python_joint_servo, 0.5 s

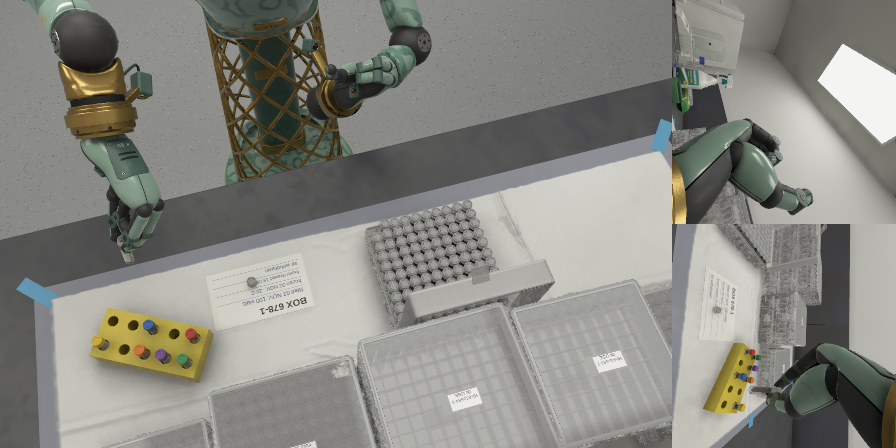R joints 131 23 54 51 -76 -56 -18, 581 -235 150, 32 -51 -80, 86 51 1, 1, tips 13 30 104, 13 48 105, 6 38 53. L joints 40 14 121 98 -100 77 23, 431 68 156, 42 -37 83, -33 -91 -24, 13, tips 13 -7 104, 17 -32 57, 5 -34 54. Torso joints 573. Camera 891 -72 705, -43 10 -90, 26 97 -2
right.servo_j([2.291, 0.396, 0.943, 0.889, -1.326, -0.985, -0.313])
right.gripper.move(0.001)
right.move_thumb(0.013, 0.030, 0.104)
right.move_index(0.013, 0.048, 0.105)
right.move_middle(0.006, 0.038, 0.053)
left.servo_j([0.695, 0.247, 2.104, 1.718, -1.753, 1.341, 0.400])
left.gripper.move(0.013)
left.move_thumb(0.013, -0.007, 0.104)
left.move_index(0.017, -0.032, 0.057)
left.move_middle(0.005, -0.034, 0.054)
torso.move(0.573)

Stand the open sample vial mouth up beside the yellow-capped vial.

right.servo_j([2.086, 0.421, 0.975, 0.642, -1.248, -0.877, -0.573])
right.gripper.move(0.000)
right.move_thumb(0.015, 0.047, 0.098)
right.move_index(0.016, 0.031, 0.098)
right.move_middle(0.006, 0.037, 0.053)
left.servo_j([0.695, 0.247, 2.104, 1.717, -1.755, 1.343, 0.402])
left.gripper.move(0.014)
left.move_thumb(0.013, -0.006, 0.105)
left.move_index(0.017, -0.032, 0.058)
